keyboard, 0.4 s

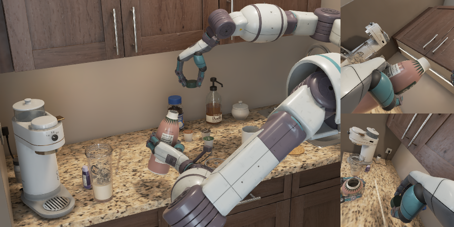R 59 508 1652, 0 100 1, -92 0 39, 34, tips 22 29 153, 29 83 155, 5 83 155. L -45 686 1527, -6 -3 100, 96 27 7, 40, tips 20 -30 151, 29 -95 152, 5 -86 152. Camera 867, -2 36 93, 100 4 0

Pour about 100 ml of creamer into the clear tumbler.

R> x15 L> d36 f15 w82 k1 e14 l9 x15
